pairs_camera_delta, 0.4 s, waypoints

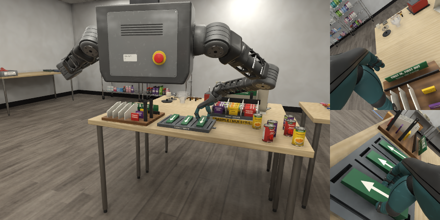R 241 59 1388, 1 96 27, -94 -8 33, 35, tips 16 24 124, 21 73 126, 4 73 125, -12 73 122. L -231 -259 1460, 0 97 24, -21 23 -95, 96, tips 15 12 123, 21 -106 124, 4 -106 125, -13 -107 122. Base. Camera 431, 0 -97 -24

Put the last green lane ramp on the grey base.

R: position x=+1 y=+9 z=+3 rotation rx=-2.0 ry=+0.2 rz=+1.4 grip=-15 thumb thumb_x=+0 thumb_y=+24 thumb_z=-7 index index_x=-1 index_y=-14 index_z=-3 middle middle_x=+0 middle_y=-5 middle_z=-1 ring ring_x=+0 ring_y=-5 ring_z=-1 | L: position x=+0 y=+0 z=+0
